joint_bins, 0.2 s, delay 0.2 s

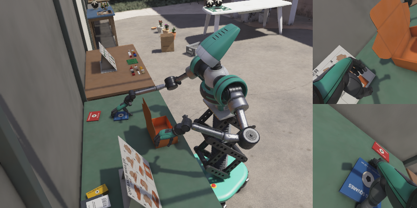R joints 54 28 -31 48 32 -49 14, 689 -361 -3, 2 0 -100, 99 -16 2, 96, tips 15 -35 108, 21 127 110, 4 128 110, -13 127 107, -29 121 89. L joints 10 62 -3 121 65 -55 3, 492 261 163, 19 -12 -97, -86 45 -22, 47, tips 15 -16 125, 21 -78 126, 4 -78 126, -13 -78 121, -28 -80 109. Torso joints 253. Base. Camera 721 1332 1122, -16 -83 -53, -97 24 -8

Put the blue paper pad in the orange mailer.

128 129 128 131 128 125 129 255 128 128 128 128 126 130 128 126 130 128 126 130 128 125 131 128 128 128 128 128 128 128 123 128 128 128 128 128 128 128 128 128 128 128 128 128 128 128 128 128 128 128
